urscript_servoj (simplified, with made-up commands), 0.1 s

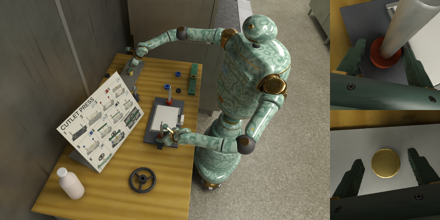R joints 84 45 -105 46 -106 47 16, 652 -507 1009, 50 -17 -85, -33 -94 -1, 68. L joints 64 40 -80 80 -100 40 -40, 580 135 982, 39 -60 -70, -84 -55 -1, 58. Torso joints 443. Base. Camera 794 820 2051, -21 -62 -76, -96 28 3
right: servoj([1.4704, 0.7857, -1.8396, 0.8015, -1.8569, 0.8284, 0.2709])
right: rq_move(97)
left: servoj([1.1180, 0.6933, -1.4032, 1.3905, -1.7446, 0.6975, -0.6898])
left: rq_move(120)
set_torso([0.443])
set_base([0.000, 0.000, 0.0000])

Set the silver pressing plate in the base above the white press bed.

right: servoj([1.4060, 0.7518, -1.8170, 0.7356, -1.8304, 0.7755, 0.2583])
left: servoj([1.1244, 0.7121, -1.4031, 1.4164, -1.7505, 0.7035, -0.6775])
set_base([0.000, 0.000, -0.0003])
